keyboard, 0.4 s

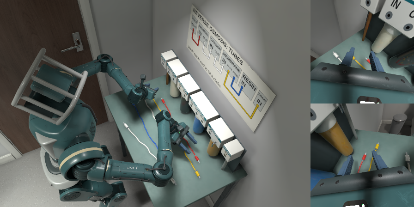R 186 1238 613, 68 56 -46, -56 0 -83, 57. L -9 1202 962, 42 56 72, 86 1 -51, 45. Base. Camera 1339, 0 82 58, 100 0 0

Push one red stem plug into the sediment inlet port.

R> d20 f35 s5 e14 z4 L> d16 f25 s10 q8 l1
